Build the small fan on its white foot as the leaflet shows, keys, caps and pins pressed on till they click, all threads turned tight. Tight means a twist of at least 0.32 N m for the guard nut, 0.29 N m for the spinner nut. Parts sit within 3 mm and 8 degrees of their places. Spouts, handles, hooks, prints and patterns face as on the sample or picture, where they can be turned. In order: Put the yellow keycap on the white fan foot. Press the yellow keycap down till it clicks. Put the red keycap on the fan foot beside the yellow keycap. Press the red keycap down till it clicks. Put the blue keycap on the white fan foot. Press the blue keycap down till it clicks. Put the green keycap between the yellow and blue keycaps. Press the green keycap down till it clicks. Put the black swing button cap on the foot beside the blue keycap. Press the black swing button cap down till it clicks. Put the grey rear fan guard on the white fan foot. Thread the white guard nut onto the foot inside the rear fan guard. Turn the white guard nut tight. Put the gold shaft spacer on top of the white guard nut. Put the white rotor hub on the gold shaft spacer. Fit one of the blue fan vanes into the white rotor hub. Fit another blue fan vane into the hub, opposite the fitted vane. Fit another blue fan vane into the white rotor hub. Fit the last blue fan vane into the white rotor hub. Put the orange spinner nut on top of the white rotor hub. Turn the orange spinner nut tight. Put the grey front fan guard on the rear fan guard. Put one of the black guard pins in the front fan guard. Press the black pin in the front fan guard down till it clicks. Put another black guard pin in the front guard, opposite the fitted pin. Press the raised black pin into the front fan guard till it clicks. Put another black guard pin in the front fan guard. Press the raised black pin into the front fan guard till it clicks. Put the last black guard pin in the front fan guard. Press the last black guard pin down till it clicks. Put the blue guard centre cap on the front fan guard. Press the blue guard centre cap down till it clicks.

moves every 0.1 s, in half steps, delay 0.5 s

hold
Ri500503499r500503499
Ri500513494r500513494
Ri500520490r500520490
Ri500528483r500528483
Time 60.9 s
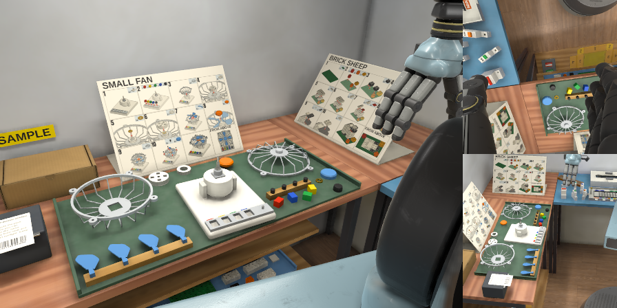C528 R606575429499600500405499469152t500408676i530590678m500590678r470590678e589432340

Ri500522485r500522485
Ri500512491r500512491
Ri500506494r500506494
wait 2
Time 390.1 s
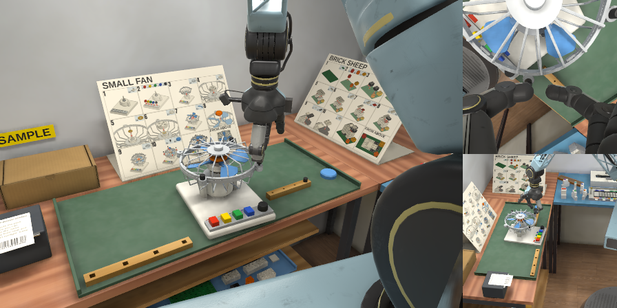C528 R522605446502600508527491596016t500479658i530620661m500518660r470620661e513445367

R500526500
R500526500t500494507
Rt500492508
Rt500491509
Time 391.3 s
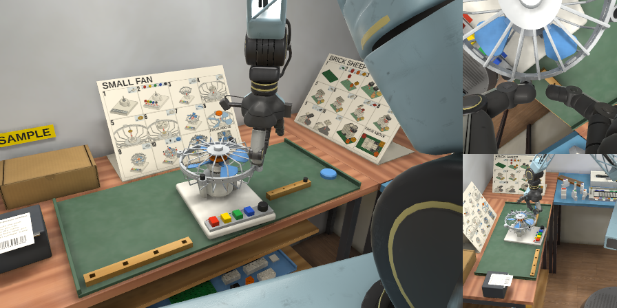C528 R522608447502600508527492596013t500482654i530624657m500518660r470623659e513447370

R514464502t500486507m500501500e500482479
R538464520t500494502
R566476537t500506495
R582496546t500510493
R586512547t500509493
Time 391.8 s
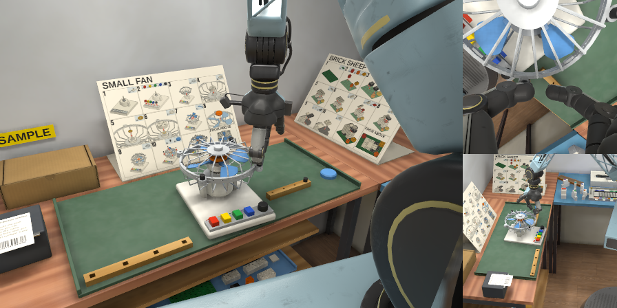C528 R522607447502600508527492596016t500479659i530624657m500519660r470623659e513447369

R582526546
R579538543500500500500
R568554538
R557566532500500500500
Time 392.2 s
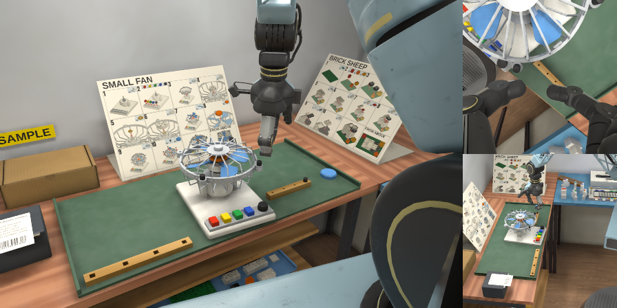C528 R529600451503600508527491596027t500469665i530624657m500519660r470623659e516444368

R543574524
R529576515500500500500
R517566507
R507552504
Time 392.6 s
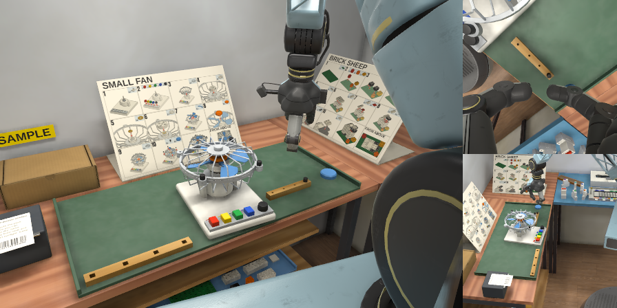C528 R546605460502600508527492596019t500477658i530624657m500519660r470623659e526450378

R501534502
R500522500
hold
hold
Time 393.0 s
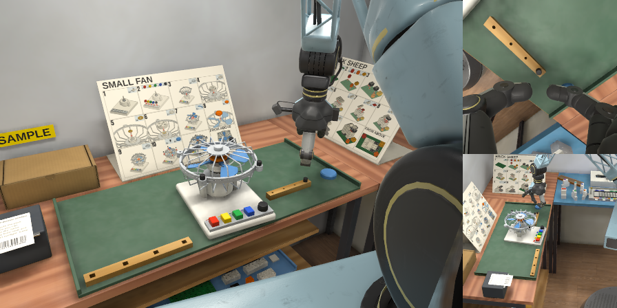C528 R556620465502600507527493596019t500477658i530624657m500520660r470623659e532461389

R500500500
hold
R500502500
R498510499
